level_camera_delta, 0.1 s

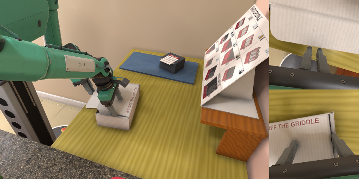R -73 523 563, 29 95 10, -18 15 -97, 80. L -210 539 682, 35 93 -8, -19 -1 -98, 12. Base. Camera 617, 0 61 79, 100 0 0

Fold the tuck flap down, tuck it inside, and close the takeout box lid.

R499506500507500499501 L506501499 B500500500
